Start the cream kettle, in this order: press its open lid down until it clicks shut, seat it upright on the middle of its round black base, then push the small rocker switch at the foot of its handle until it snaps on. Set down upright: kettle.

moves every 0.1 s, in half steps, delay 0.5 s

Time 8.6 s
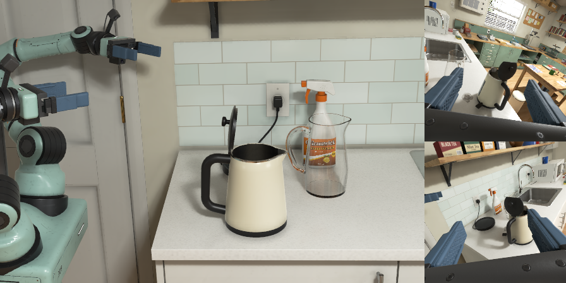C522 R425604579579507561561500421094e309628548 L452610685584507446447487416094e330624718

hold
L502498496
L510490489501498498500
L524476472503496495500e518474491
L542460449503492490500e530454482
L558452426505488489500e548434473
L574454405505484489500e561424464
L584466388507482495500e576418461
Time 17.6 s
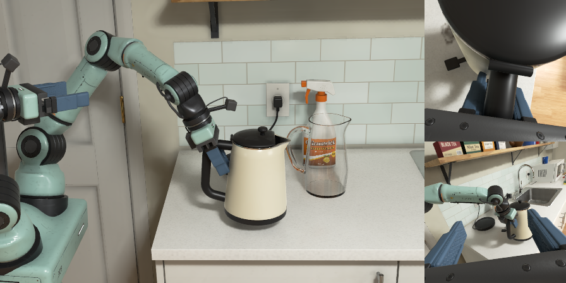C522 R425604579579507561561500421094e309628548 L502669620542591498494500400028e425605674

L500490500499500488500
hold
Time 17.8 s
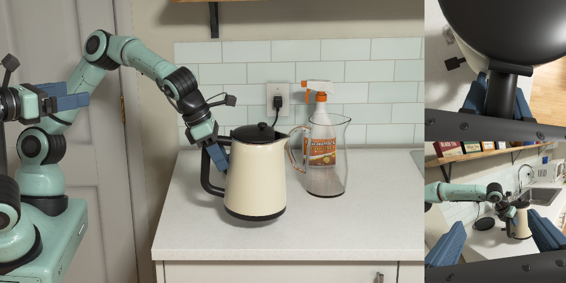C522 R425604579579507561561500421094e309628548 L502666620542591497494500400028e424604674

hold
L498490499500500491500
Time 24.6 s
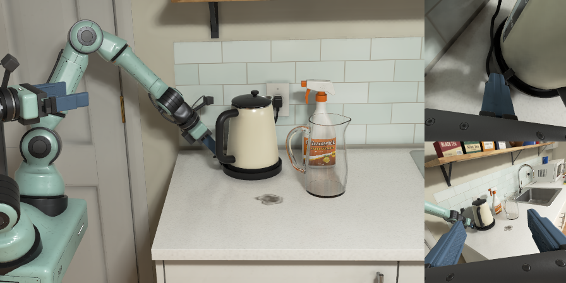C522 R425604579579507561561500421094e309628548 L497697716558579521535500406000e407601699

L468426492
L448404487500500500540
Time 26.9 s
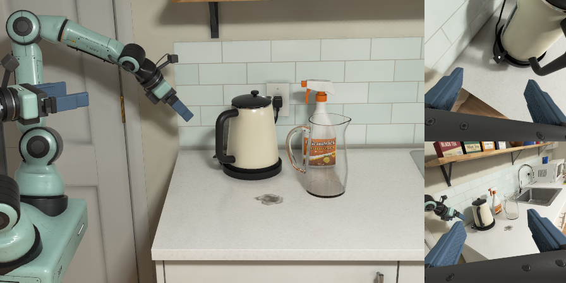C522 R425604579579507561561500421094e309628548 L473662709558579522535500406094e368592695

done
